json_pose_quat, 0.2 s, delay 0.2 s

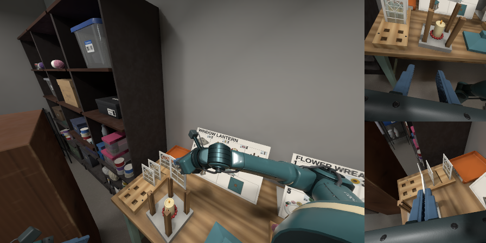R 475 -199 285, 77 28 -57, 35 -94 0, 2. L 401 131 149, 28 -77 -57, -94 -34 -1, 42. Base. Head -26 23. Camera 112 -41 629, 83 -41 -39, -44 -90 0
{"right": {"position": [0.475, -0.199, 0.285], "rotation": [0.081, -0.874, -0.156, -0.454], "gripper": 0.002}, "left": {"position": [0.401, 0.131, 0.149], "rotation": [0.264, 0.724, -0.511, 0.380], "gripper": 0.042}, "base": [0.000, 0.000, 0.000], "head": [-0.460, 0.399]}

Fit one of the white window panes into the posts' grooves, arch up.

{"right": {"position": [0.475, -0.199, 0.265], "rotation": [0.081, -0.872, -0.159, -0.455], "gripper": 0.000}, "left": {"position": [0.402, 0.131, 0.149]}}
